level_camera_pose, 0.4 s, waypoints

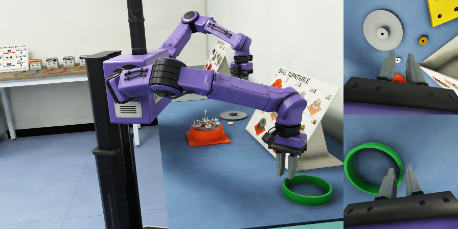R 302 476 892, 0 100 0, -74 0 67, 22. L 300 374 1536, 0 100 0, 66 0 -75, 25. Base. Camera 1385, -2 30 96, 100 7 0
R575619473500600500426500567022 L575593634500600500566500425025 B500500500

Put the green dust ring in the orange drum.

R576623473
